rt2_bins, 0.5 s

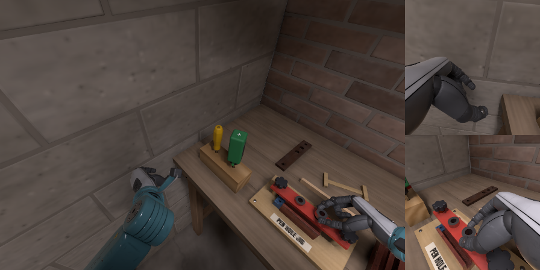R 323 -321 952, 25 66 -71, 93 -35 0, 12, tips 15 27 125, 15 64 126, 7 44 67. L 430 127 973, 64 -30 -70, -43 -90 0, 25, tips 15 -19 124, 15 -75 125, 6 -43 74. Base. Head 0 45. Camera 126 0 1440, 71 0 -70, 0 -100 0

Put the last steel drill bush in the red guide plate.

0 128 128 123 128 128 128 255 128 128 128 128 128 128 128 128 128 128 128 128 128 128 128 188 128 128 128 128 128 128 128 128 128 128 128 128 128 128
